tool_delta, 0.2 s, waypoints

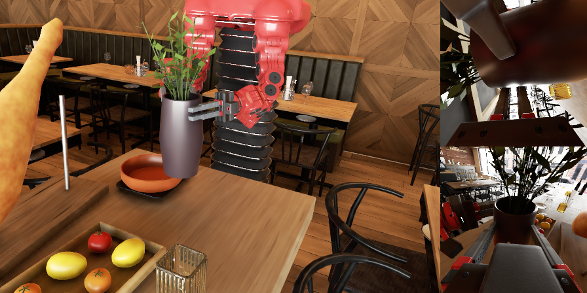R -97 254 926, 20 27 -94, -98 1 -21, 74. L -53 250 828, -68 1 -73, 7 100 -6, 10. Camera 533, 2 38 93, 100 -6 0

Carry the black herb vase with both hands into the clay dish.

R503500490506502497496 L533494505501504501501
